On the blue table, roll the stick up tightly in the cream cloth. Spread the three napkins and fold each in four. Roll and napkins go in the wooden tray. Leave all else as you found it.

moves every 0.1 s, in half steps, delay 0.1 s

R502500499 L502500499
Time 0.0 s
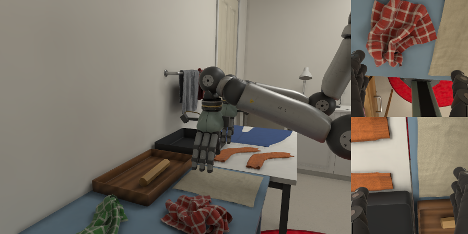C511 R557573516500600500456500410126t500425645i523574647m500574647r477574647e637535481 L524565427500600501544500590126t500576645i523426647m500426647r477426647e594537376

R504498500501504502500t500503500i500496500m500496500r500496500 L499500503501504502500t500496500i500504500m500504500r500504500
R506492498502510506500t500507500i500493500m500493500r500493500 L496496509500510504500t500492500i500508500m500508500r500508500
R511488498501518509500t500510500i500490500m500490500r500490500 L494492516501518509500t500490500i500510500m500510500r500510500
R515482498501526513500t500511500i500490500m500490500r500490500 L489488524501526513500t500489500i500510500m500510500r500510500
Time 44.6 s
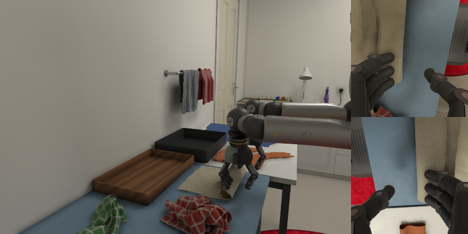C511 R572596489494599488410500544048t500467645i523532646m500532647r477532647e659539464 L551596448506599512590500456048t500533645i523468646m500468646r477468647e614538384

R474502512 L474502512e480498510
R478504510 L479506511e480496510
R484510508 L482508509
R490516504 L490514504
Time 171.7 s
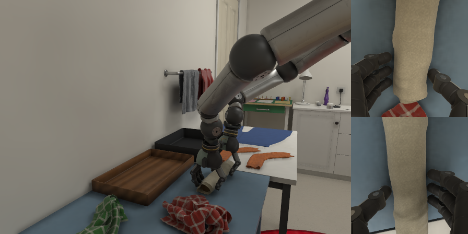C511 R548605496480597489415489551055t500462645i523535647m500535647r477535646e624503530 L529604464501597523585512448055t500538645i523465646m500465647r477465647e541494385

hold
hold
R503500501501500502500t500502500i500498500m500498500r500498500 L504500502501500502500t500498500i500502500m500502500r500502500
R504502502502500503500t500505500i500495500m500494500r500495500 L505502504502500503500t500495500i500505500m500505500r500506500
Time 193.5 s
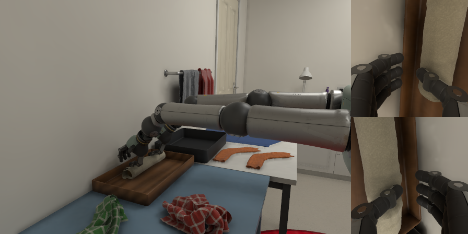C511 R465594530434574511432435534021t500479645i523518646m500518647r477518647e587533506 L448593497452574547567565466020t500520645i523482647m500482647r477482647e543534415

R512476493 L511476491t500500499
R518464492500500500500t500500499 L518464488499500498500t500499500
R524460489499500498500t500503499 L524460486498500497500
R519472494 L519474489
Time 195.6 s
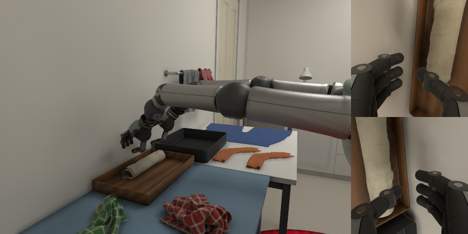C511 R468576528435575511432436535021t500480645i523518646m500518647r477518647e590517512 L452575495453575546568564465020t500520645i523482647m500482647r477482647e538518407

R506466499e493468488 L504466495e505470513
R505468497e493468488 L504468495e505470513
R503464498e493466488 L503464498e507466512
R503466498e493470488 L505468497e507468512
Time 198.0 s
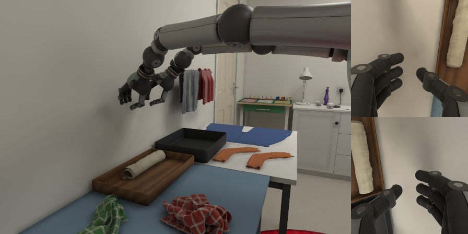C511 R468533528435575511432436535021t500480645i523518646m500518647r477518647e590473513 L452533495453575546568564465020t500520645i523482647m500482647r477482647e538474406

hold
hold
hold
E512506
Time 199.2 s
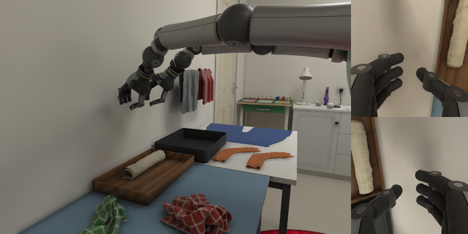C511 R468533528435575511432436535021t500480645i523518646m500518647r477518647e590473513 L451532495453575546568564465020t500520645i523482647m500482647r477482647e538474406

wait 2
R519506492501498496500i500501500m500501500r500501500 L518504478496502499500
R532514485503496493500t500496500i500505500m500504500r500505500 L534508458493504497500t500503500i500496500m500496500r500496500
R544520474504494491500t500493500i500508500m500508500r500508500 L548510437491506496500t500507500i500493500m500493500r500493500
R552524466505490487500t500491500i500509500m500509500r500509500 L560512424487506495500t500509500i500491500m500491500r500491500
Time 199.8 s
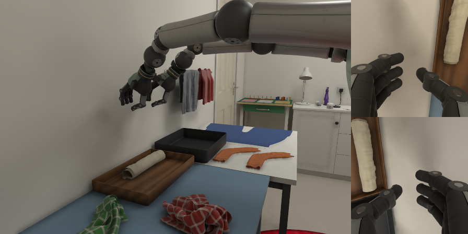C511 R472535526437577510429438533024t500478645i523520646m500520647r477520647e593472517 L456534489455577545568562462022t500521645i523481647m500481647r477481647e533472393

R554528464505490485500r500507500 L563514419485508495500m500494500
R554532466505490483500 L563520421485510495500e489480429
R554534464505488483500 L563522421484510493500e493482438
R551534463505484485500 L563524421482512494500e497490437
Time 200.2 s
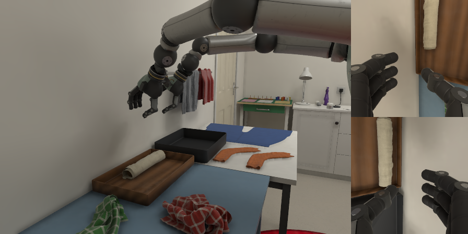C511 R483542518446584509420445524039t500471645i523527646m500527647r477528647e596471521 L469537472460583538567555451037t500528645i523473647m500474647r477473647e530468375

R549534459507480484500 L561526422482518494500e498494443
R546534458507476486500 L557526422482524492500e502492442
R543534450507476486500 L556528419482526492500
R542536448507476486500 L558532418482526494500
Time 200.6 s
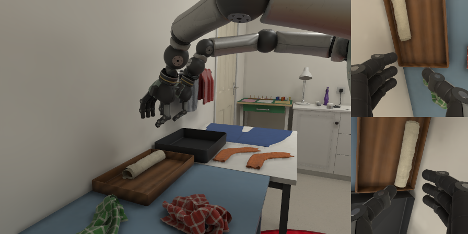C511 R493549509454589506412454508039t500470645i523528646m500528647r477528647e597470523 L482543454469589532561545435038t500529645i523473647m500473647r477473647e530467360

R541536444507474484500 L557532422482526494500
R539538445507474484500e485500477 L556534425482526494500
R537538441505474487500e482500473 L556536429482526494500
R534538440505474487500e479502468 L557538433482526492500
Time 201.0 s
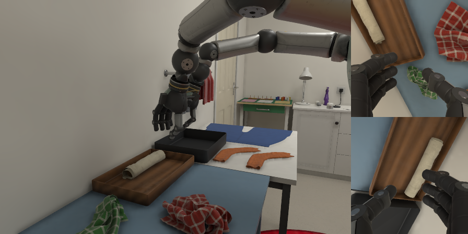C511 R502558496464593503407464488039t500470645i523528646m500528647r477528647e594471519 L494550437479594526548533419038t500529645i523473647m500473647r477473647e532468348

R533538442507476486500 L557536443482526494500
R533538442507476486500 L557538449482526494500
R532540440505474487500 L558538455484524493500e503500487
R529540443503472487500 L555538460489522494500
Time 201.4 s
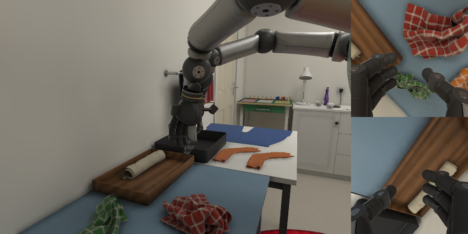C511 R508566483473596501408475469039t500470645i523528646m500528647r477528647e590473512 L506558424488598517532520407038t500529645i523473647m500473647r477473647e533469342

R527540443503470487500 L554538466491522496500
R524540442503470487500 L554540466491522496500
R523540442503472487500 L552542466491522496500
R522540440503472487500 L551542469491520496500
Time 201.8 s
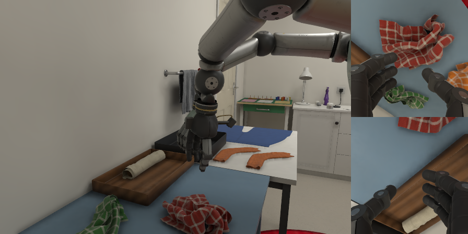C511 R514575470483599499416485448039t500470645i523528646m500528647r477528647e585477502 L518567416493599511516512402038t500529645i523473647m500473647r477473647e534472339

R522540438503472487500 L549544471491520496500e498508502
R520540439503472487500 L548544474491520496500
R517540437501472487500 L546544476491522496500
R514540440502472489500 L543544479491522496500
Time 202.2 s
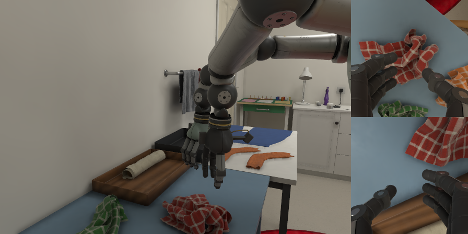C511 R518584456494600499428495431039t500470645i523528646m500528647r477528647e581482488 L528576409498600505501505400038t500529645i523473647m500473647r477473647e533475339

R510534451502478491500 L534536485493516497500
R509522463503484493500 L527526490496512499500
R506510482 L516514497496506499500
R505504495500498500500 L506504501
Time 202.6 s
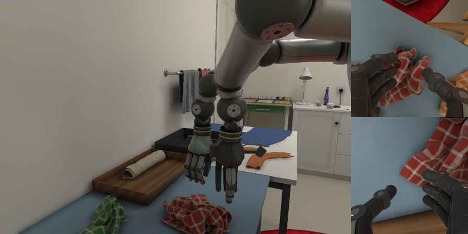C511 R519590446500600500439500420039t500470645i523528646m500528647r477528647e580486476 L535584405500600501489501401038t500529645i523473647m500473647r477473647e532478341

L502500502500500500500
hold
hold
hold
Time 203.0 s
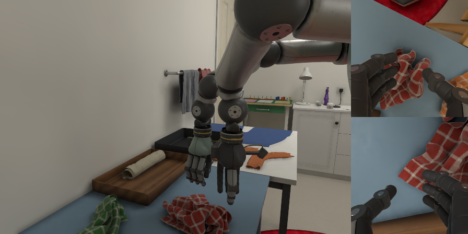C511 R520590446500600500439500420039t500470645i523528646m500528647r477528647e580487476 L535584405500600500489500401038t500529645i523473647m500473647r477473647e532478341

R502500502 L500502502
R501502504 L499502504
hold
L503502503
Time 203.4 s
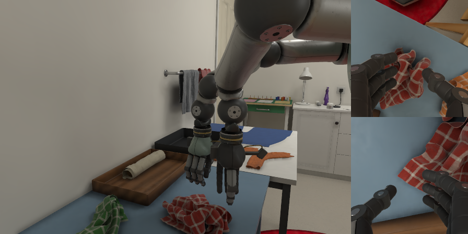C511 R519590446500600500439500420039t500470645i523528646m500528647r477528647e580487476 L534584406500600500489500401038t500529645i523473647m500473647r477473647e532478341

hold
R504500501
R502504502 L502500500
R500518500
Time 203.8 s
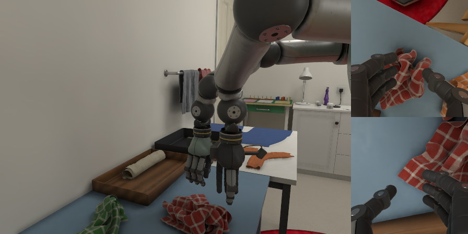C511 R519590446500600500439500420039t500470645i523528646m500528647r477528647e580487476 L534584406500600500489500401038t500529645i523473647m500473647r477473647e532478341

R497532497
R492542493e506550462
R497544495498500502500e508570470
R506538499e509556484
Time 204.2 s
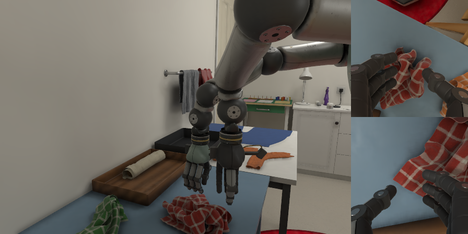C511 R517599444500600500440499420039t500470645i523528646m500528647r477528647e581498470 L534584406500600500489500401038t500529645i523473647m500473647r477473647e532478341

R509520506500500500500e504522489
hold
hold
R504500501
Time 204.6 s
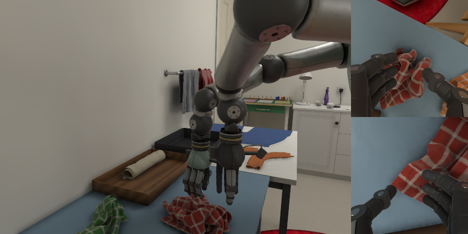C511 R518601445500600500440499420039t500470645i523528646m500528647r477528647e582500470 L534584406500600500489500401038t500529645i523473647m500473647r477473647e532478341

hold
R502504502500500502500
R502514502502500510500
R502522502503500516500
R500524502503500516500
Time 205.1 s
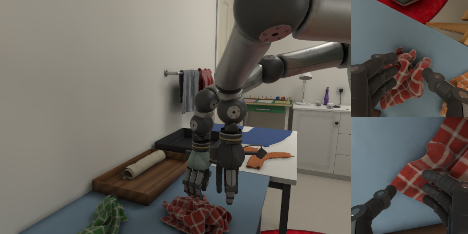C511 R518603445495600501440498420039t500470645i523528646m500528647r477528647e582501475 L534584406500600500489500401038t500529645i523473647m500473647r477473647e532478341

R502520502502502512500
R502516502
R502512500
R504508499
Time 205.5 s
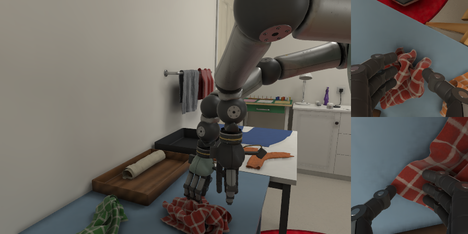C511 R517607445489599503439495421039t500470645i523528646m500528647r477528647e583503477 L534584406500600500489500401038t500529645i523473647m500473647r477473647e532478341

R504508501
hold
hold
R502508498t500502500i500499500m500497500r500498500
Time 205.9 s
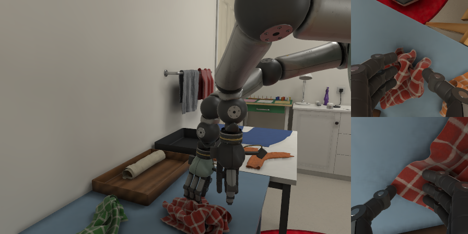C511 R517608445489599503439495421039t500471645i523528646m500528647r477528647e583503476 L534584406500600500489500401038t500529645i523473647m500473647r477473647e532478341

Rt500504500i500496500m500495500r500495500
R501508496m500495500
R501508496i500496500m500495500r500495500
R501508496t500504500i500496500m500495500r500495500
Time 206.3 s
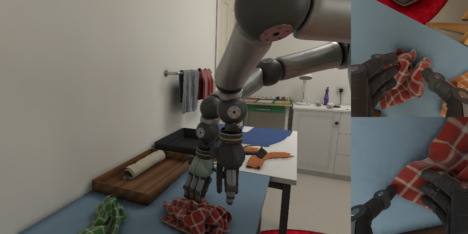C511 R517608445489599503439496421034t500472645i523525646m500524647r477524647e583503475 L534584406500600500489500401038t500529645i523473647m500473647r477473647e532478341

R501508494t500504500i500496500m500495500r500495500
R501508494t500504500i500496500m500495500r500495500
R501508494t500505500i500496501m500495500r500495500
R501508496i500496501m500495500r500495500
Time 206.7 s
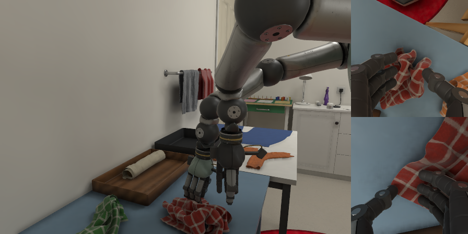C511 R516608444489599503439496421027t500473645i523522646m500518647r477519647e583504473 L534584406500600500489500401038t500529645i523473647m500473647r477473647e532478341

R501508496i500496501m500495500r500495500
R501508496t500505500i500496500m500495500r500495500
Ri500496500m500494500r500495500
R502508498t500504500i500496500m500494500r500495500
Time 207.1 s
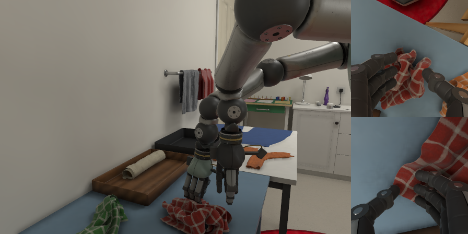C511 R516608443489599503439495421018t500477645i523517646m500513647r477513647e583504472 L534584406500600500489500401038t500529645i523473647m500473647r477473647e532478341

R501510496t500505500m500494500r500495500
R501510496i500496501m500494500r500495500
Rt500505500i500496501m500494500r500495500
R503510497t500505500m500494500r500495500
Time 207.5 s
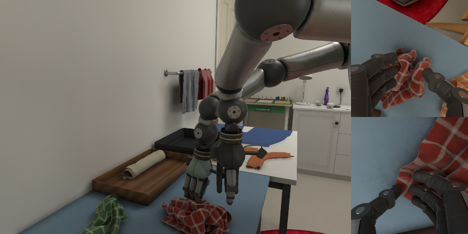C511 R515608442489599503439495421008t500480645i523513646m500506647r477508647e583504470 L534584406500600500489500401038t500529645i523473647m500473647r477473647e532478341

Rt500505500i500496500m500495499r500494499
Rt500505500i500496500r500494499
Rt500505500i500496501r500496500
Rt500505500m500499500
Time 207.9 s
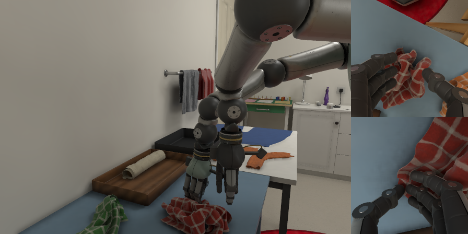C511 R515608442489599502439495421000t500484645i523509646m500501647r477501646e583504470 L534584406500600500489500401038t500529645i523473647m500473647r477473647e532478341

Rt500505500i500496501
Rt500505500i500496501
R507510505t500506500i500496501
Rt500506499i500495500
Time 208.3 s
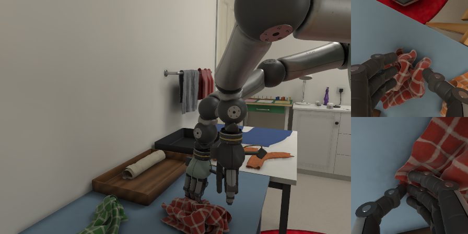C511 R515607442488599502439494421000t500487646i523506646m500502647r477500647e583504470 L534584406500600500489500401038t500529645i523473647m500473647r477473647e532478341

Rt500507499i500495500
Rt500507499i500495500
Rt500507499
Rt500507499
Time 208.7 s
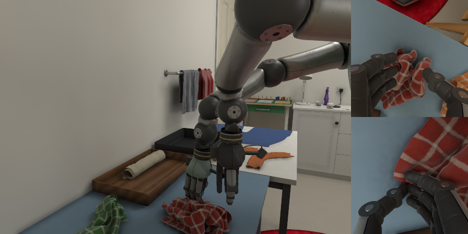C511 R515607442489599502439495421000t500490646i523502646m500504648r477500647e583504470 L534584406500600500489500401038t500529645i523473647m500473647r477473647e532478341

Rt500508499
Rt500509496i500497499m500492497r500496499
Rt500519490i500491496m500486494r500491496
Rt500528482i500486493m500480490r500486493
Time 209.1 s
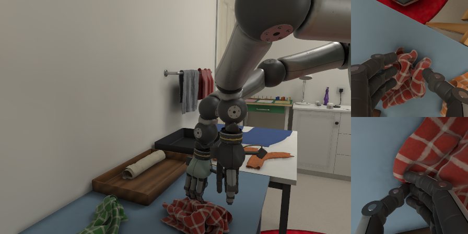C511 R515607442489599503439495421000t500493646i523499646m500505649r477497646e583504470 L534584406500600500489500401038t500529645i523473647m500473647r477473647e532478341

Rt500528482i500487493r500488493
Ri500492495m500480490r500493495
Ri500497498r500498498
hold
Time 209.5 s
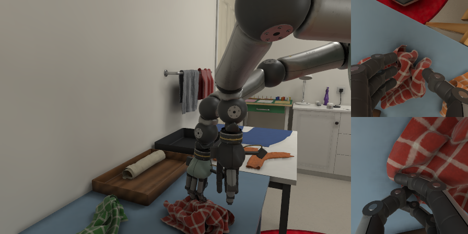C511 R515608442488599503439495421000t500497644i523488640m500507648r477486639e583504470 L534584406500600500489500401038t500529645i523473647m500473647r477473647e532478341

Rt500524484
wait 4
R505508505494498499500m500481492
R506506511489498498500t500516489i500506502m500485493r500507503
R507506513487500499500t500495498i500517505m500503498r500521506
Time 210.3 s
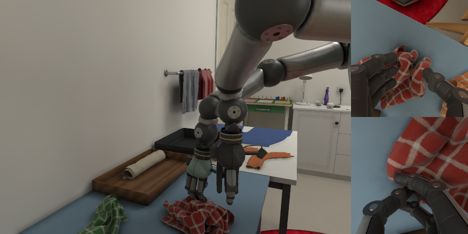C511 R515607443489599498440492420000t500498643i523489640m500509649r477487640e583504475 L534584406500600500489500401038t500529645i523473647m500473647r477473647e532478341

R509506512487500499500t500479501i500537506m500514498r500533506
R511504514487498497500t500473502i500531505r500535505
R511500512489498496500m500520499
R513500514t500480502i500513501m500512500
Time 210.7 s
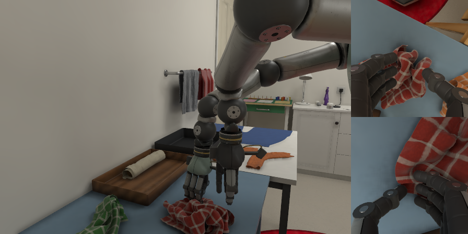C511 R517608445491599489440486421023t500481643i523521646m500522647r477522646e583504482 L534584406500600500489500401038t500529645i523473647m500473647r477473647e532478341

R515502513t500483502m500507500r500506500
R518504517t500485501m500501500
R520506518t500487501
R523506522t500489501
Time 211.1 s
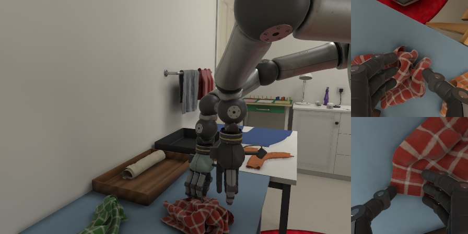C511 R519607448491599489440486421040t500470644i523527647m500528646r477527646e584504488 L534584406500600500489500401038t500529645i523473647m500473647r477473647e532478341

R523504522t500490502
R523506520502500498500t500492502
R523506520t500494502
R520506518503500497500t500495502
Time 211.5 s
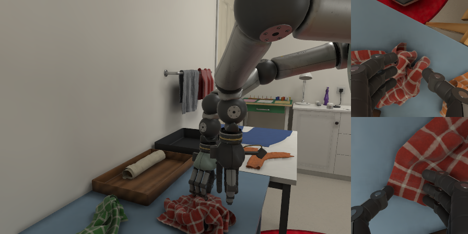C511 R523607452492599490440487421044t500466644i523528647m500528646r477528646e585503494 L534584406500600500489500401038t500529645i523473647m500473647r477473647e532478341

R520508518503500497500t500496502
R517508515505500497500t500497502
R515508513507500494500t500497502
R512508510507500494500t500497501
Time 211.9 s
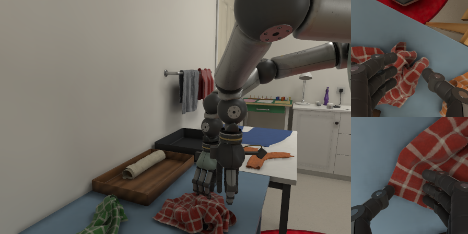C511 R526607454495600495440493420042t500468645i523528647m500528646r477528646e585503494 L534584406500600500489500401038t500529645i523473647m500473647r477473647e532478341

R508508509507502494500t500497501
R508508507507500494500t500497501
R505508505505500495500
R505508503503500497500t500498501
